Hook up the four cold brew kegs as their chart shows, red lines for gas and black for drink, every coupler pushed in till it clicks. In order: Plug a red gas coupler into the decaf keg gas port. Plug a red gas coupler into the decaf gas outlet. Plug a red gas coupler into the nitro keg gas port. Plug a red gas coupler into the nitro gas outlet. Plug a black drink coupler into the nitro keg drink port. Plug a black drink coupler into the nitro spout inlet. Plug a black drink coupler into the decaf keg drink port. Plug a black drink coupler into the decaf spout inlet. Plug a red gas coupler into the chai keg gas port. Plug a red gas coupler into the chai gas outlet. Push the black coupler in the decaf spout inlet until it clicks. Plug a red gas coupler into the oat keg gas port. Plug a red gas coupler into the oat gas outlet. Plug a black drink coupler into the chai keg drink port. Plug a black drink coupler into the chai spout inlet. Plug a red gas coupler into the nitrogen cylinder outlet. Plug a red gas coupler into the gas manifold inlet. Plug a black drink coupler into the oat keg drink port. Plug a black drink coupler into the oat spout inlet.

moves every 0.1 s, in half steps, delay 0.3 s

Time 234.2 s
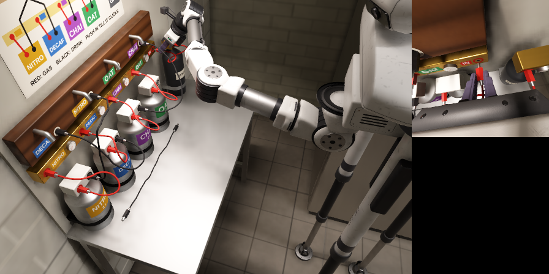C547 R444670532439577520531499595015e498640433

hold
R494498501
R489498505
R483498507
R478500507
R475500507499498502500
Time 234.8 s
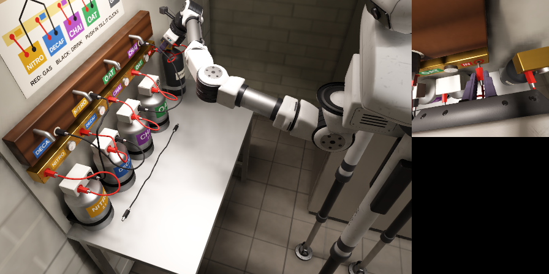C547 R444670532439577520531499595015e498640434

R477500506
R478500507
R479500505
hold
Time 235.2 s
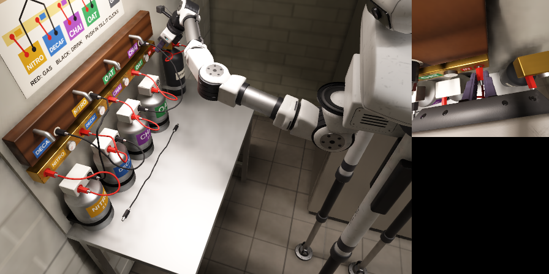C547 R441670533440578519530500595015e500640437

hold
R493500500
R501500496e494496484
R503500495e495494487
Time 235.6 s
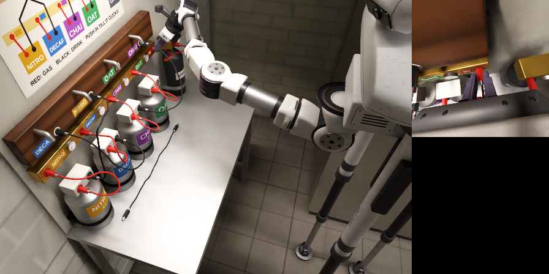C547 R440670534441578519530500595015e500640438

hold
hold
R502500497498500499514
hold
